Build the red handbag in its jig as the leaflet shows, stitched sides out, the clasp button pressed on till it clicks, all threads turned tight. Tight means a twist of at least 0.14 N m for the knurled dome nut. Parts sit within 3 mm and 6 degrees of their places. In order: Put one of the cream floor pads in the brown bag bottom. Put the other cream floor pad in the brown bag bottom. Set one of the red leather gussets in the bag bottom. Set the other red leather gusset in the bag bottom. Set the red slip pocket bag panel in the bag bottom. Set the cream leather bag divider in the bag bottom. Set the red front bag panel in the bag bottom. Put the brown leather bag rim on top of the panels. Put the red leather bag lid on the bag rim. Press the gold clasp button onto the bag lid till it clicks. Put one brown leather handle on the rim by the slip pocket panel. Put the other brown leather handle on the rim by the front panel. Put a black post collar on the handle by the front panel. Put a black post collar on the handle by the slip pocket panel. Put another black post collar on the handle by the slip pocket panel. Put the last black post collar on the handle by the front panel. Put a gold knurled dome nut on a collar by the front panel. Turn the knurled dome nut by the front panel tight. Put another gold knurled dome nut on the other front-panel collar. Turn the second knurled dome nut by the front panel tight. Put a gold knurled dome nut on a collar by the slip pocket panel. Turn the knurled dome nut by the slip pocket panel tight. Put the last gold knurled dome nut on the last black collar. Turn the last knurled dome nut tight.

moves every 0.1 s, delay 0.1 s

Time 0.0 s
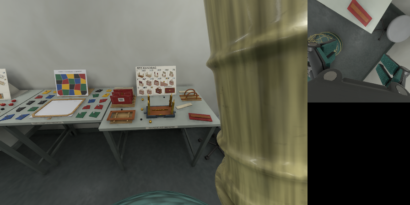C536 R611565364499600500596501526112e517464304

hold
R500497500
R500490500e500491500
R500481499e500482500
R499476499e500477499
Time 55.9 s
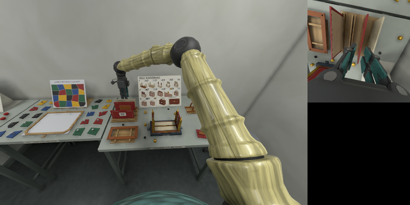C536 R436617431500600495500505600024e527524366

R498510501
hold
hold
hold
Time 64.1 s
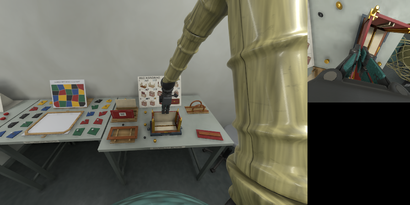C536 R520625394500600500506500400005e541471324

hold
R500500500500500500518
hold
hold
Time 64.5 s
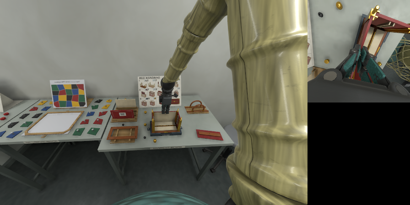C536 R520625394500600500506500400007e541471324

R499499500
R499494500
R500485500
R500480499
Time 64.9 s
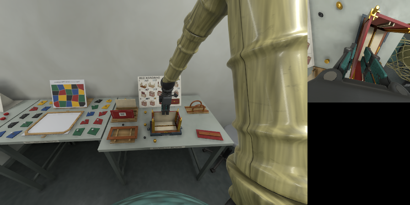C536 R520624394500600500506500400024e541471323

R499481499
R493481504
R484479510499500500500
R472482516e489502502
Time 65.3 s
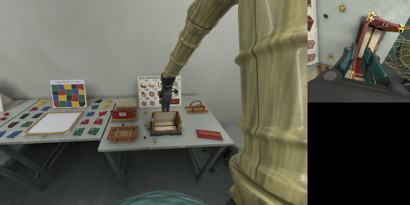C536 R519615395500600501506501400024e541468318

R460491522
R453500527
R452504528499500500500
R452505528
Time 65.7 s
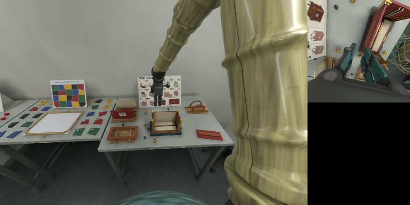C536 R503611404500600500506500400024e532471322

R452504527e473522520
R452504527
R453505527500500500500
R453505528
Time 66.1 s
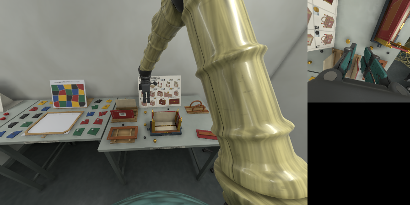C536 R480613417501600498506498400024e516484332

R452505528500500501500
R452504527500500501500
R453504527500500500500
R453505528500500500500e476537519
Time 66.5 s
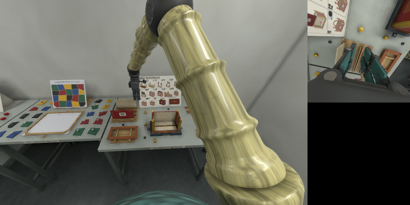C536 R461615428501600497506497400024e506493338

R453506528
R457508526
R462512522
R473513516
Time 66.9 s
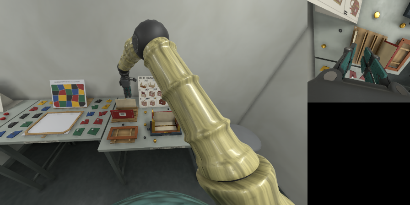C536 R439618441501600496506496400024e493516348

R487513508500500500500
R497508503
R500503501
hold
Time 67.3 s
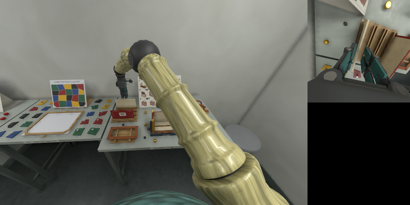C536 R434622444502600496506496400024e490522350

hold
R500507499
R499515498500499501500
R499521497
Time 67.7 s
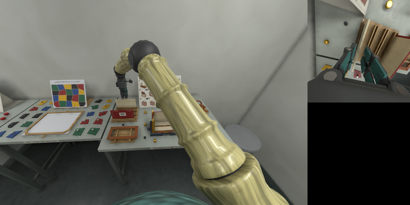C536 R434624444501600496506496400024e490522350

R500521499
R500517499
R500511499
hold
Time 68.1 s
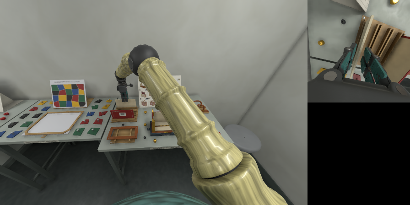C536 R433633443501600496507496400024e489526352

hold
hold
R500500500
R500500500500500500476
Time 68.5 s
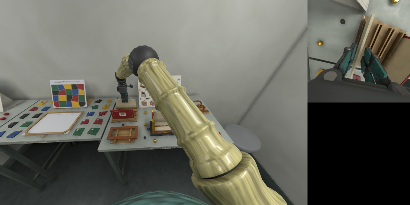C536 R433633443501600496507496400024e489526352

hold
hold
hold
R500498500
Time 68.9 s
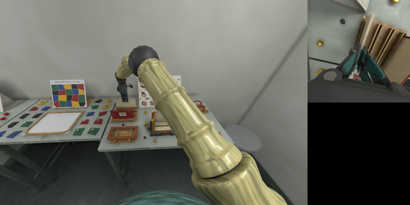C536 R433633443500600496506496400005e489526352

R500490500500500500500
R500481500
R500478500
R501480499
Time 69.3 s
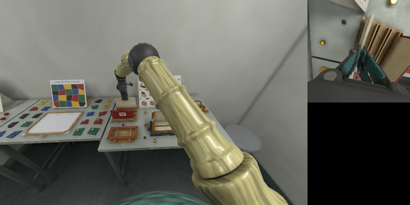C536 R433628444500600496506496400005e490524351

R506479496
R513476491e512475492
R523473483e518463487
R532472477500500500500e521455481
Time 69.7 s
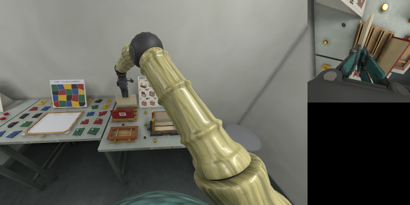C536 R438619441500600496506496400005e493516348

R538474474e523453478
R540477472500500499500e525456477
R540479472
R541480471
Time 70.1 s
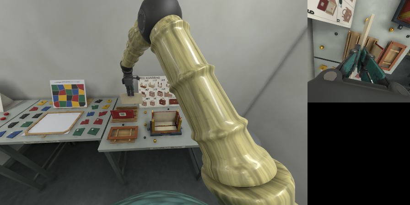C536 R454608429500600498506498400005e503496339

R541481471500500500500
R542482471
R542482471
R542482471
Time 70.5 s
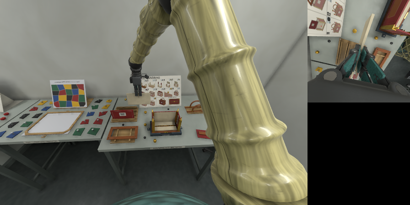C536 R474599415500600499506499400005e517477325

R541483471e529474474
R541483471500500499500e531475473
R542483471
R543484470
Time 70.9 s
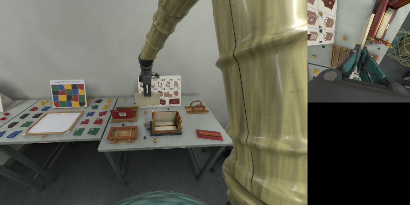C536 R490593404500600499506499400005e527468316

R543486470500500500500
R543490471
R543496471
R540504472500500499500e525490479
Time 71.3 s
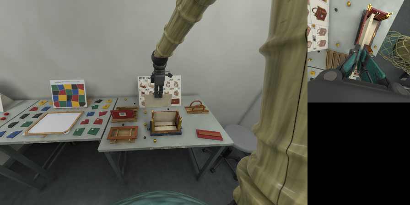C536 R511588390499600500506500400005e542458300

R531516478
R521523486
R510521494
R502514499
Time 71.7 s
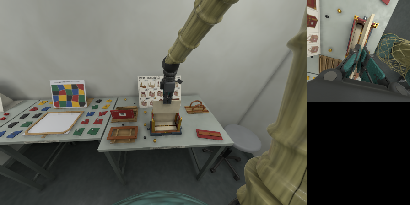C536 R520596383500600500506500400005e547457298

R500506499
hold
hold
hold
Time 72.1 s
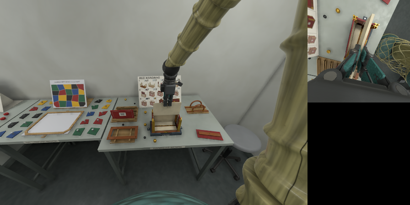C536 R521598383500600500506500400005e547457299

R500504501500501500500
R500509501501501501500
R499510500
R500510500
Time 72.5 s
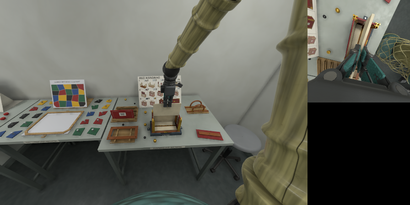C536 R521601383500600500505500400005e546458301

R500513500
R499520500
R499530500e494510521
R500538500e493514527
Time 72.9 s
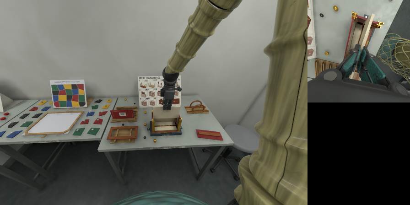C536 R521608383500600501505501400005e545460305

R500539500e493516528
R500535499e493515525
R500525499e494511518
R500516499e496508512
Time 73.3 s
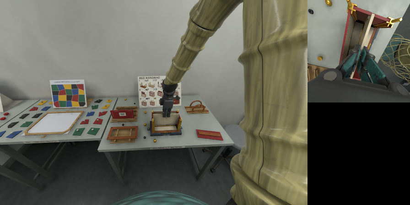C536 R521624383500600500505500400005e542467317

R500510500e498505508
R500508500e498504506
Re499503503
hold
